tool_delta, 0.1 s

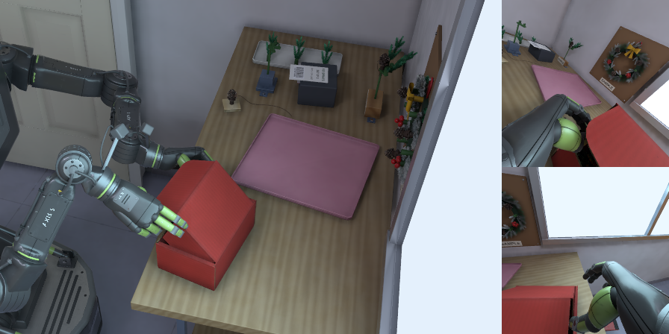R -122 1024 889, 45 84 32, 71 -11 -70, 73, tips 15 3 124, 23 91 125, 6 91 126, -10 41 66, -21 39 60. L -34 1123 1094, 69 36 -63, -67 0 -74, 2, tips 15 -37 124, 23 -55 125, 7 -52 125, -10 -41 60, -22 -41 54. Base. Camera 2051, 4 70 71, 100 -5 0

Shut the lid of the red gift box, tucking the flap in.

R519498509507486491501t500500500i500500500m500500500l500500500 L500500500500500500498t500496499i500500500m500502499r500500500l500500500 B500500500
